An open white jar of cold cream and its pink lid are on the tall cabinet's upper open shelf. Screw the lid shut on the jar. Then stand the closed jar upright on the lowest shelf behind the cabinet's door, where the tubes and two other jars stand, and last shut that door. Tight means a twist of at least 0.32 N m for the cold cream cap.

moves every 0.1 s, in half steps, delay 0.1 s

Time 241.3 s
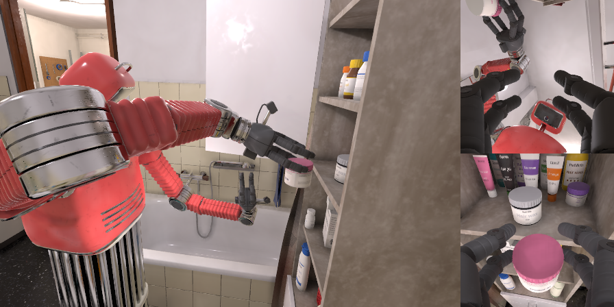C516 R548539384593538501501500400049t519468647i518532646m482537647r482464646e458515310 L519583444489415448499448585036t518525647i518474646m482474646r482526647e448630500

R527486447500512498500 L483526556535502492500t500499500i500500501m500500501r500499500
R515490466500508498500 L488518541526502495500t500496499i500506499m500506499r500494499
L494506517t500482494i500526491m500526491r500475491
Lt500500501i500501500m500501500r500500501
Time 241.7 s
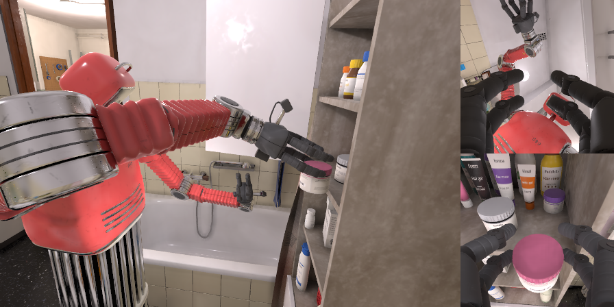C516 R553537374593537494493500400049t519468647i518532646m482537647r482464646e457516307 L516588453485429431497431572027t518521646i518479646m482478646r482521646e446625516

Lt500505502
hold
Lr500506501
hold
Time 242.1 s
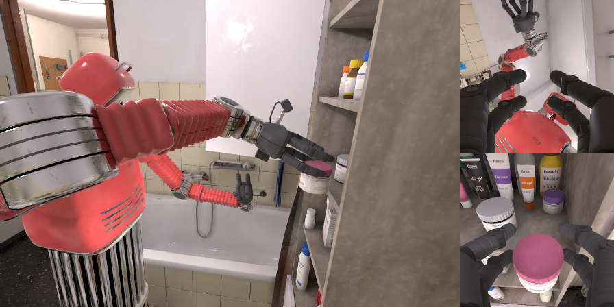C516 R553537374593537493493500400049t519468647i518532646m482537647r482464646e457516307 L516588453485429432497431572028t518522646i518479646m482478646r482522647e446625516

hold
R496496502
hold
hold
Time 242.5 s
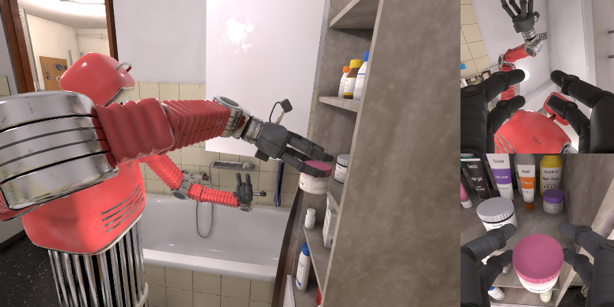C516 R552537374593537493493500400049t519468647i518532646m482537647r482464646e457516307 L516588453485429432497431573030t518523647i518478646m482477646r482523647e446625516

hold
hold
R512498499500502500500 L492494517516502496500
R526498497 L483488534529504493500
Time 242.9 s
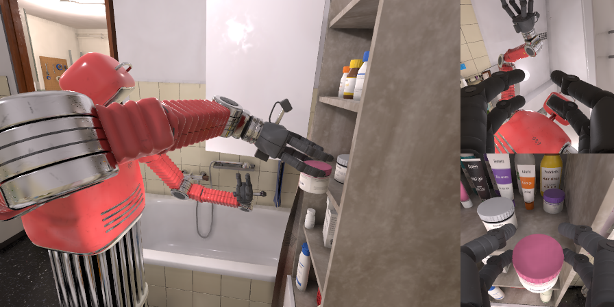C516 R553537374593537493493500400049t519468647i518532646m482537647r482464646e457516307 L516588453485429431497431572030t518523647i518478646m482477646r482523647e446625516

R538498498500504500500 L482474542537504490500
R546500496500504500500 L481462534537506492500
R552500493500504500500 L481454534537508492500
R552500493500504500500e519502528 L481456536535506492500e505428568
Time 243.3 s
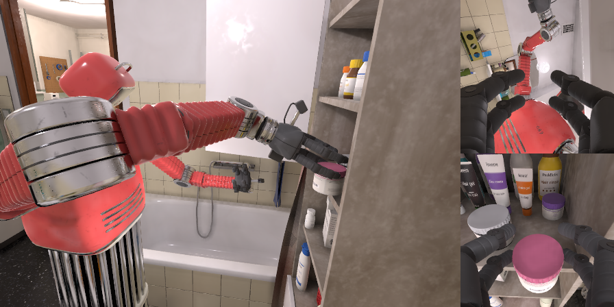C516 R563538373592537490489500401049t519468647i518532646m482537647r482464646e461518312 L512582461477454414495413548030t518523647i518477646m482477646r482523647e446612534

R552500497500504500500 L482456544535506492500
R546500497500504498500 L482458546535506492500
R538502494500504498500 L485458552537508492500
R528502495 L485460554537508492500
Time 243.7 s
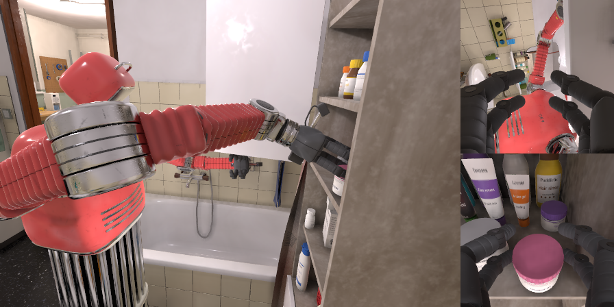C516 R574539372592537487486500401049t519468647i518532646m482537647r482464646e465519318 L509574471471480406491403523030t518523647i518477646m482477646r482523647e447595546

R514504499500502500500 L485462552535506492500
R504504500 L482458546535506492500
R500504500 L483452528537506492500
R500502498 L485450512535504492500
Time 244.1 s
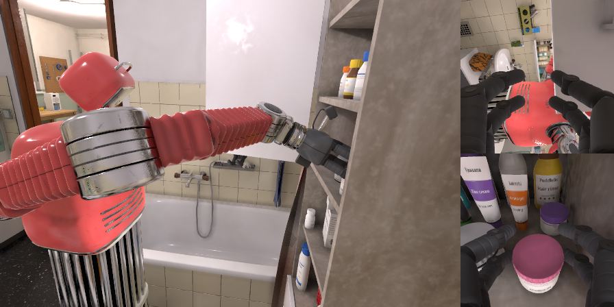C516 R576540372592537487486500401049t519468647i518532646m482537647r482464646e467520319 L506567480467507406486401497030t518523647i518477646m482477646r482523647e447581553

L490466501522502494500
hold
L498498500500500500500
R498500500
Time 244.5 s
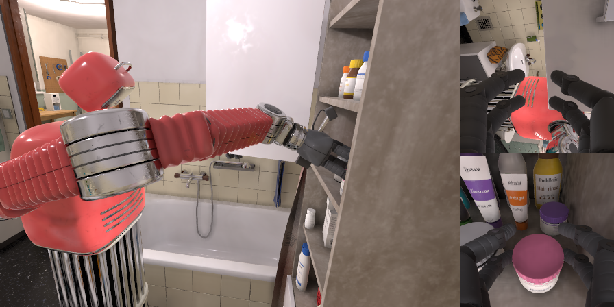C516 R576541372592537487486500401049t519468647i518532646m482537647r482464646e467520319 L505563481466517407483402488030t518523647i518477646m482477646r482523647e448577554

Rt500497500i500503500m500461486r500538487
Rt500493500i500506500m500464488r500535489
Rt500491500i500509500m500468490r500531491
Rt500491500i500510500m500471491r500528492
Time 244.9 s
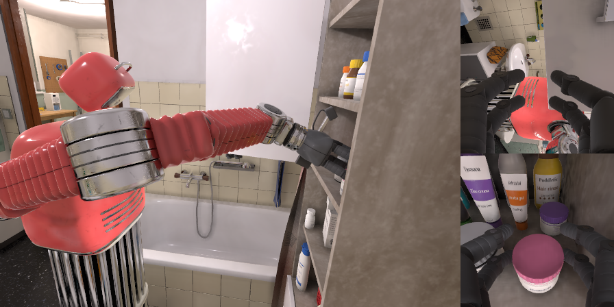C516 R576541372592537487486500401059t519462647i518537646m482537647r482464646e467520319 L505563481467517407483402488030t518523647i518477646m482477646r482523647e448577554

Rt500494500m500472492r500526493
Rm500474492r500525493
Rm500475493r500524494
Rm500477493r500522494
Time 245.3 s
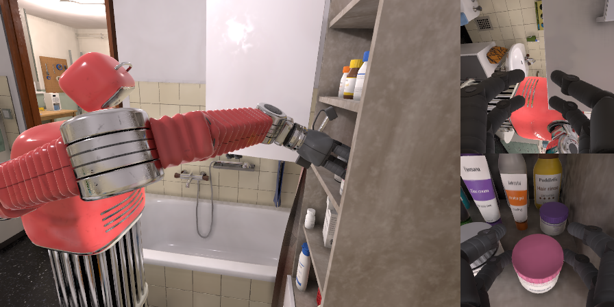C516 R576541372592537487486500401072t519456647i518544646m482537646r482464646e467520319 L505563481467517407484402488030t518523647i518477646m482477646r482523647e448577554

Rm500478494r500521495
Rm500479495r500519495
Rm500481496r500518496
Rm500482497r500517497
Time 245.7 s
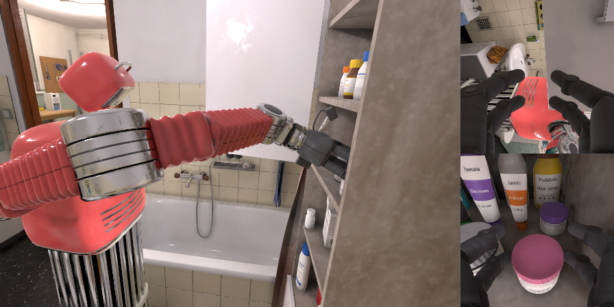C516 R576541372592537487486500401072t519456647i518544646m482537646r482463646e467520319 L505563481467517407484402488030t518523647i518477646m482477646r482523647e448577554

Rm500484497r500516497
Rm500485498r500514498
Rm500486498r500513498
Rm500488498r500512498
